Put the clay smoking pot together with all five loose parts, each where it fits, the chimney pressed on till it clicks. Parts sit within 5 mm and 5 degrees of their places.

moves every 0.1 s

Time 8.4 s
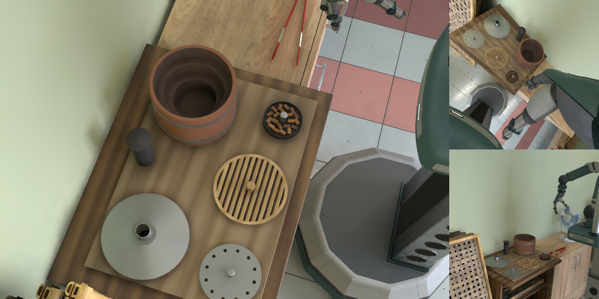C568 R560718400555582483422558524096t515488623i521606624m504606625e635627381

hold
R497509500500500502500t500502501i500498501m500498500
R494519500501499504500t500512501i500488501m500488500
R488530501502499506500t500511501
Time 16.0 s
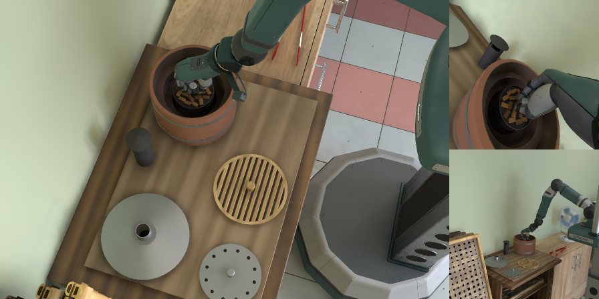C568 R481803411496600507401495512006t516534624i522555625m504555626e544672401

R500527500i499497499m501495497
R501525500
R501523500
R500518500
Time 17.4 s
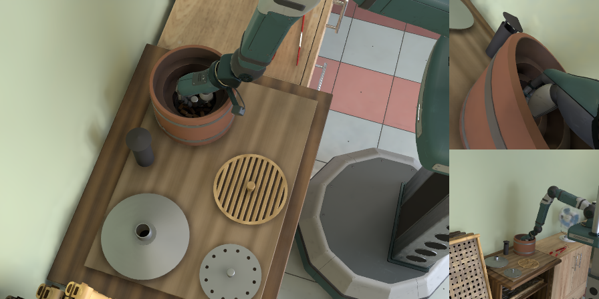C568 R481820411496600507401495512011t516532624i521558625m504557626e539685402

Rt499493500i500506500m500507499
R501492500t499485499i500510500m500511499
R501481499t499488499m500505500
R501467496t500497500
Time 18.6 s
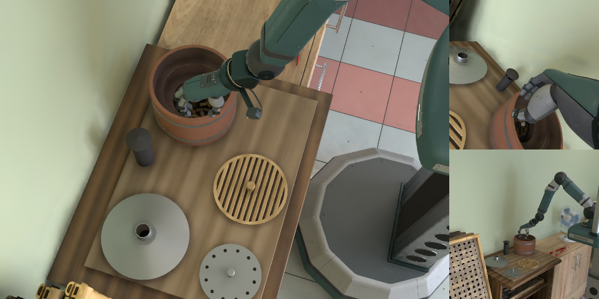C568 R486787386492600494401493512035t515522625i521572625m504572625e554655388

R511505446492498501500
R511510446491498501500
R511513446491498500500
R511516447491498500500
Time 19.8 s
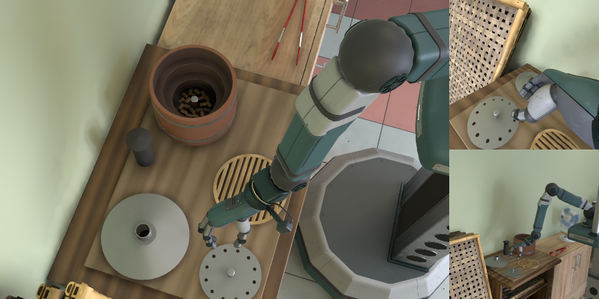C568 R498805321496591460400498505035t515522625i521572625m504572625e549675352

R507520470495499498500
R504515482497499499500
R502510491
R501505497499500500500
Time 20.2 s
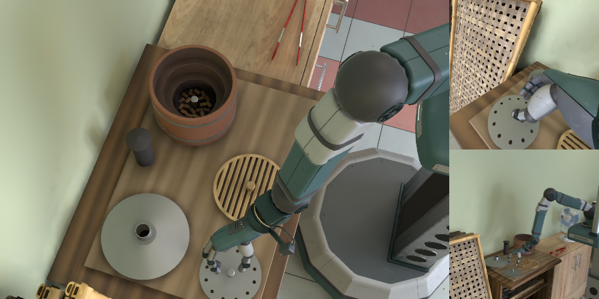C568 R501813310499589454400500503035t515522625i521572625m504572625e548682346

hold
hold
R500512500t500503500i500498500m500498500
R501524500t500505500i500495500m500495500
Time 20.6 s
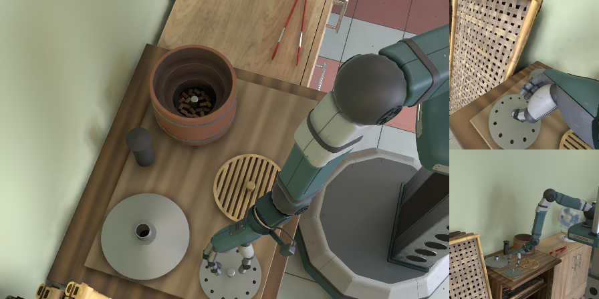C568 R501816310499589454400500503034t515522625i521572625m504571625e548685346

R501527500t500505500
R500521500t500505500i500495500m500495500
R500512501t500505500i500495500m500495500
R500504501t500505500i500495500m500495500
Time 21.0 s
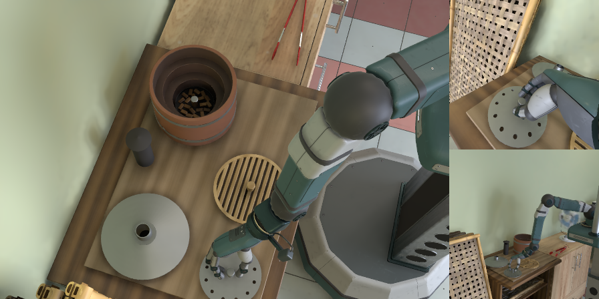C568 R501825309499589454400500503022t515528625i521565625m504565625e546693345

Rt500505500i500495500m500495500
Rt500505500i500495500m500495500
Rt500500499i500495500m500495500
Rt500499500i500495500m500495500
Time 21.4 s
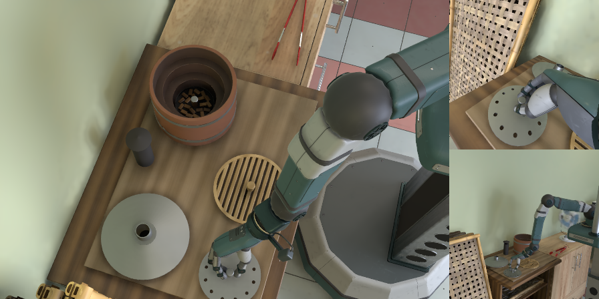C568 R501825310499589454400500503013t515532625i521560626m504559625e546693345

Rt500501500i500499500m499500500
Rt501507499i500498499m500500499
Rt501512497i499496498m500500499
Rm500498499
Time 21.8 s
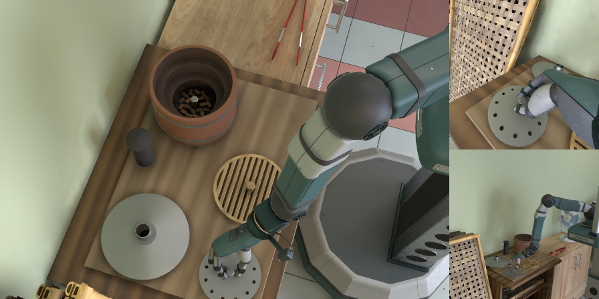C568 R501825310499589454400500503012t515532625i522559626m504558625e546693345

Ri499494498m500497499
Rt501508498
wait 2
R500489501
R500478503
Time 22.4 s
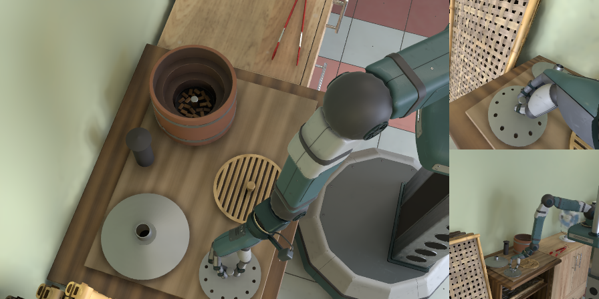C568 R501823310498589454400500503010t515534624i521559625m504558625e546692345

R499466510500502500500
R497458518500504500500
R495457526500505500500
R494461533500507500500
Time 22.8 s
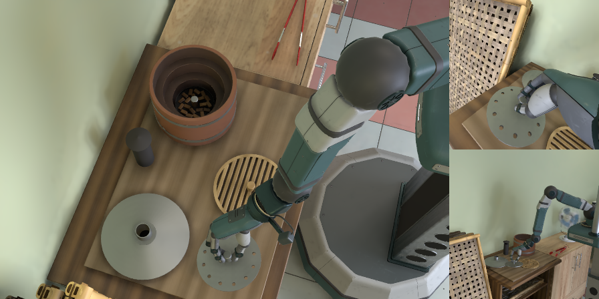C568 R500807317496589454400500508009t515534624i521559625m504558625e549676351

R493466539500508500500
R491470543500509500500
R491475546500510500500
R491478548500510499500
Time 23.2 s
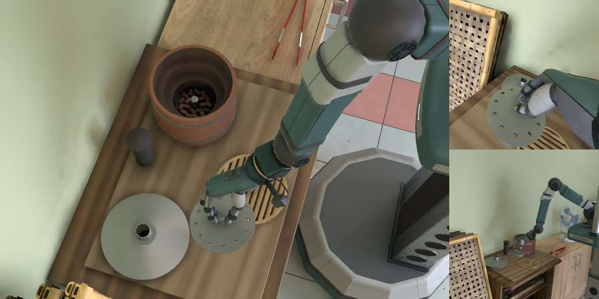C568 R496794334490588454402500521009t515534624i521559625m504558625e551664363

R490481550500511499500
R490484551500511500500
R490486551500511500500
R490487551501511500500
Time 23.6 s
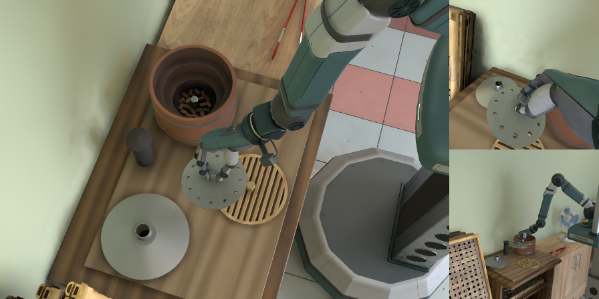C568 R492787355483588457407500537009t515534624i521559625m504558625e553657375

R490488552501511500500
R490489553500511500500
R490490553500512500500
R490491553500511500500
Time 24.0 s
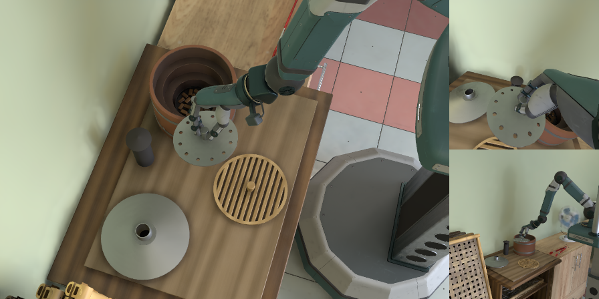C568 R488783375477589460414500551009t515534624i521559625m504558625e555654386

R490492553501511500500
R490494553501511500500
R490497553500511500500
R491501550500510500500
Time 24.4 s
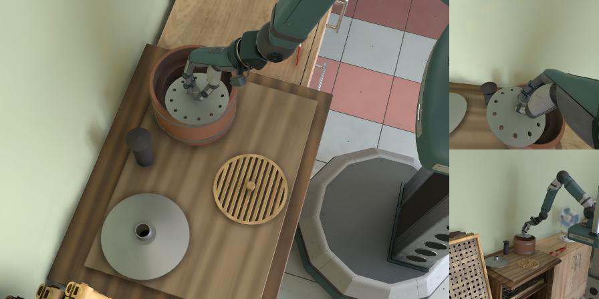C568 R483780399470589465424501566009t515534624i521559625m504558625e556654396

R493506540501507501500
R496510528501505500500
R498510516500503500500
R500507507
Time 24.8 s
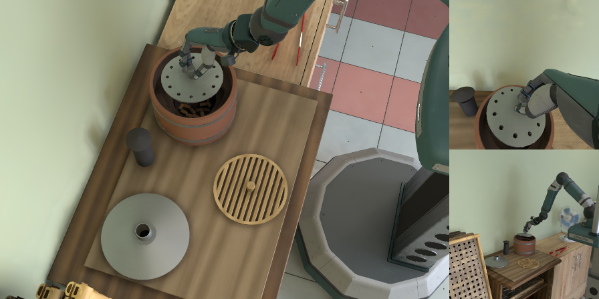C568 R481783411467589467430500571009t515534624i521559625m504558625e554657402

R501503502
hold
hold
hold
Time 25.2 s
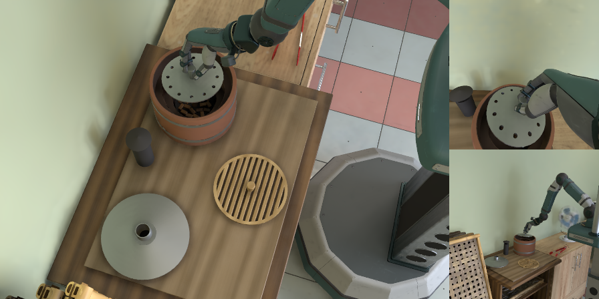C568 R481785412467589468430500572009t515534624i521559625m504558625e553658403

R500505500503497500500
R499511499506494501500
R499523498508492501500
R500531498508492501500
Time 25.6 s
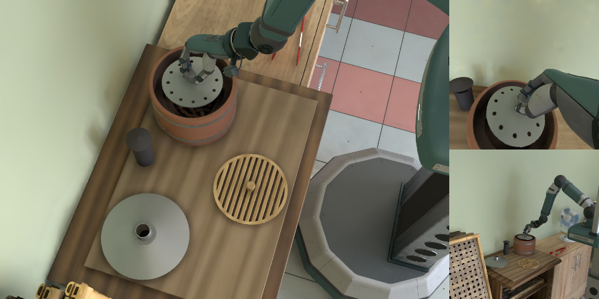C568 R481792412469591473424493565009t515534624i521559625m504558625e550663403

R500533498505495501500
R500529499
R501526500
R501523500500500500500
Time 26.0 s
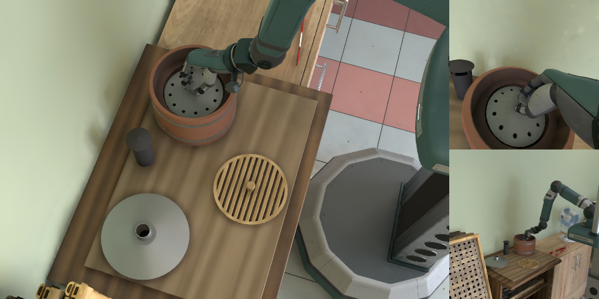C568 R481805412469592475422491562009t515534624i521559625m504558625e544674404

R500519500
R500514500
R500507501
hold
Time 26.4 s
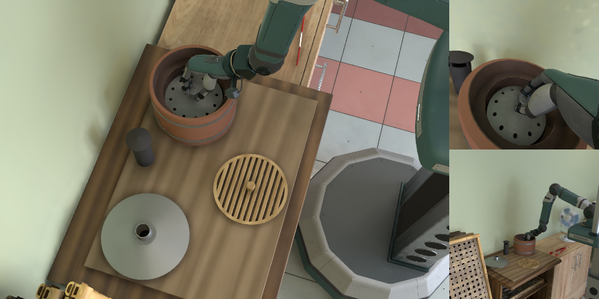C568 R481810412469592475422491562009t515534624i521559625m504558625e541680405

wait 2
Rt501504499i500497499m500499500
Rt500499500i500500501m500499500
R500499500t500498500i500502500m500502500
Rt500496500i500504500m500505500
Rt500491500i500510499m500512500
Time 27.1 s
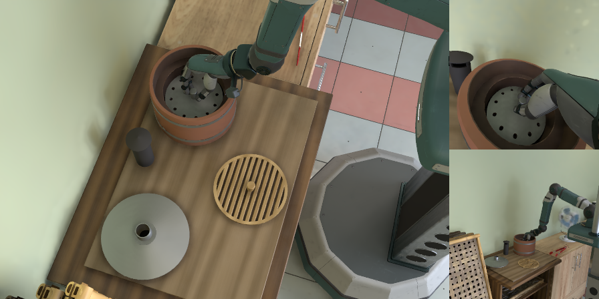C568 R481810412469592475422491562016t515531625i521562626m504561625e541680405

hold
Rt500498500i500502500m500503500
R501492499t500495500i500505500m500505500
R501481499
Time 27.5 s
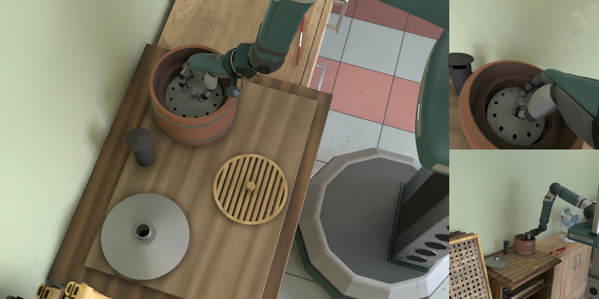C568 R481808412469592475422491562031t515524625i521569625m504569625e542678405

R503467496m500505500
R506457491499499500500
R512456481498499501500t501499500
R518462472497498501500
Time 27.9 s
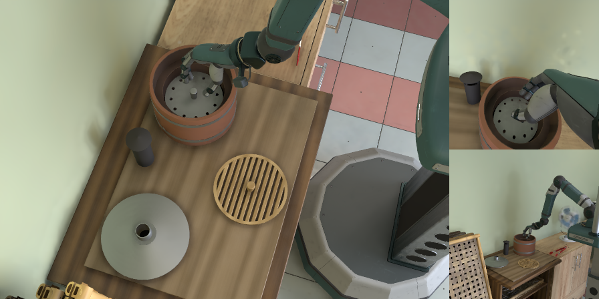C568 R485790406469591472422491561037t515521625i521572625m504573625e549664401

R523475465496498501500
R526487458494497502500
R527499455494496501500
R528507455494495501500
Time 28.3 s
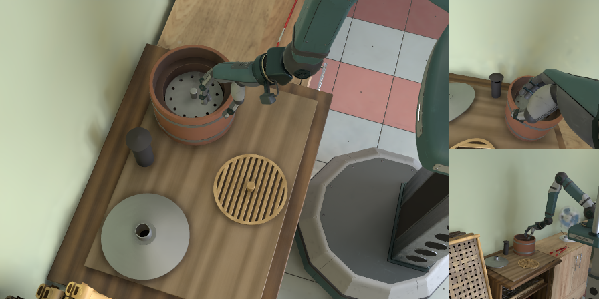C568 R496786389468588464419494558037t515521625i521572625m504573625e554656393

R528513455494495501500
R527518456494495501500
R525523458494494501500
R524528461495494500500
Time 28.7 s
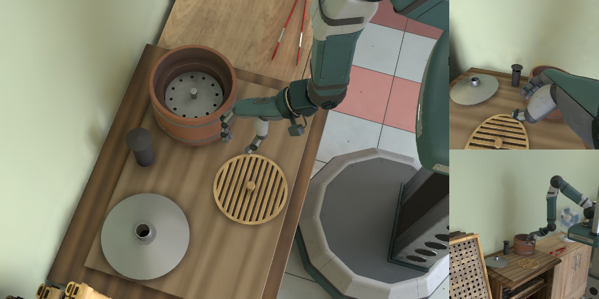C568 R507794371470584455415497552037t515521625i521572625m504573625e548662383

R521534466495495500500
R517539472496496500500
R511537481497497500500
R506531490
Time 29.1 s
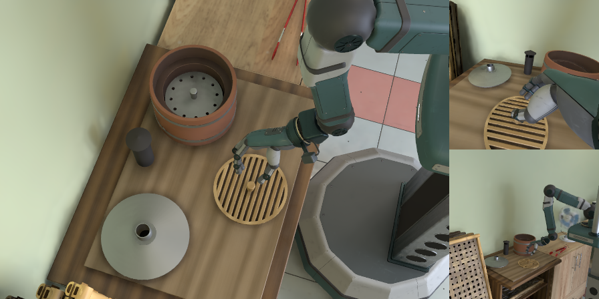C568 R513808361472582449412500548037t515521625i521572625m504573625e540680374

R503521496
R501512499
R500505500500500500500
R500501500
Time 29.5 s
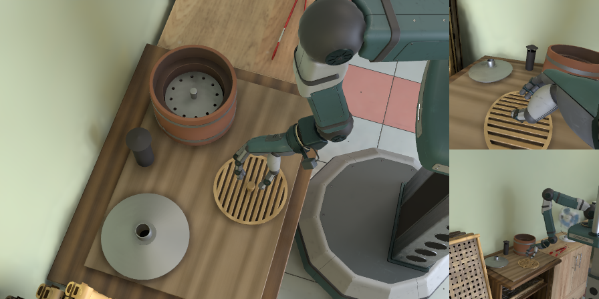C568 R514814360473581449412500547037t515521625i521572625m504573625e538687372

hold
hold
R500512501t500504500i500497500m500497500
R500524501t500506500i500495500m500495500
R500527501
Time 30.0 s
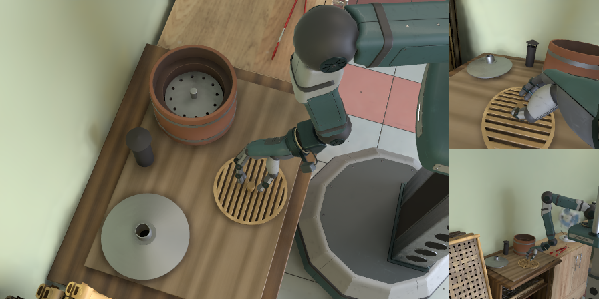C568 R514821360473581449412500547030t515525625i521569625m504570625e536692372

R500522500t500505500i500495500m500495500
R500512500t500505500i500495500m500495500
Rt500505500i500495500m500495500
R500500501t500505500i500495500m500495500
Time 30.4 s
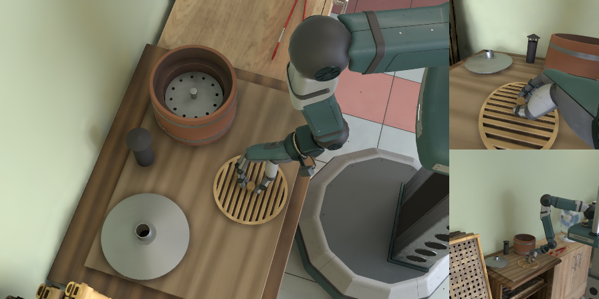C568 R514825360473581449412500547019t516530625i521563625m504564625e535698372

Rt499500500i500495500m500495500
Ri500495500m500495500
Ri500499500m500495500
Rm500495500
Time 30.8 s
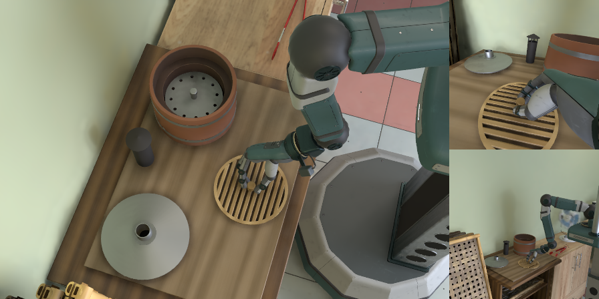C568 R514825360473581449412500547016t515529625i521560626m504558625e535698372

Rm500495500
Rt500503500i500498500m501500500
Rt501508498i500496499m500500499
Rt501511497i500494498m500499499
Rt500507498i500496499
R500498500
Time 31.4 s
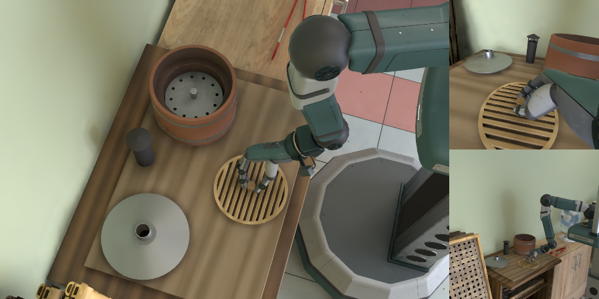C568 R514825360473581449412500547013t515530624i521559625m504558625e535698372

R500489500
R500477501
R499463502
R498453504500501500500t501507498i499495498
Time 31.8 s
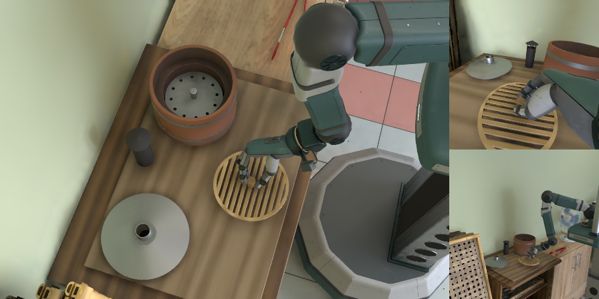C568 R514818360473582449412500547013t515530624i521560626m504558625e537688373

R496448507500502500500m500497498
R494447510500503500500t501508498i499494498
R491449515500504500500
R487453521500506500500i500495498
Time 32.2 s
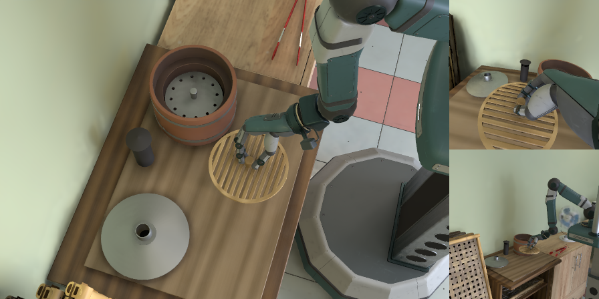C568 R511793365470582451414500551013t515530624i521559625m504557625e547664378

R482460529500508500500
R478469536500510500500
R474481541500510500500
R472491545500511500500
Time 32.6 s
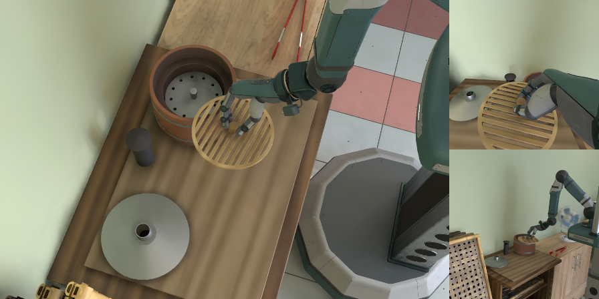C568 R502780379464582455422500562013t515530624i521559625m504557625e557652387

R471499547500511500500
R471504547500510500500
R472506547501509500500
R474507546501509500500
